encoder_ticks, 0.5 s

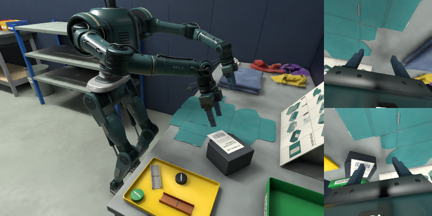R joints 84 29 -96 73 70 -65 51, 632 -170 911, 38 -1 -93, 2 100 0, 78. L joints 80 32 -90 72 68 -67 44, 638 201 914, 37 1 -93, 0 100 1, 77. Torso joints 417. Base. Camera 730 -848 1341, -39 77 -50, 89 45 0
2998,2374,958,2875,2841,1306,2631,78,2962,2411,1030,2864,2821,1284,2548,77,417,0,0,2048

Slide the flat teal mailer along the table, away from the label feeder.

2969,2362,953,2862,2821,1329,2637,16,2932,2405,1025,2857,2803,1308,2558,15,417,0,0,2048
